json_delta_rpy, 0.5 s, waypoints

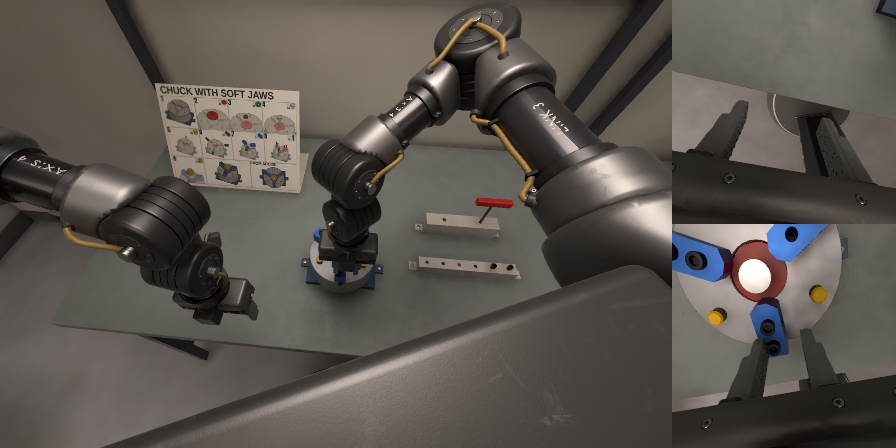R 367 -120 945, 0 1 -100, -38 -92 -1, 33. L 332 122 973, 0 0 -100, -38 -92 0, 69. Base. Head -17 56. Camera 118 -19 1510, 54 -17 -82, -30 -95 0

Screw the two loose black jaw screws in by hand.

{"right": {"position": {"x": 20.4, "y": -1.7, "z": -0.1}, "rotation": {"roll": -0.5, "pitch": 0.0, "yaw": -0.2}, "grip": 0.29}, "left": {"position": {"x": -0.2, "y": -1.6, "z": 0.3}, "rotation": {"roll": -0.1, "pitch": -0.4, "yaw": 0.0}}, "base": {"forward": -0.1, "left": 0.0, "turn_left": 0.0}, "head": {"pan": 0.7, "tilt": -0.1}}
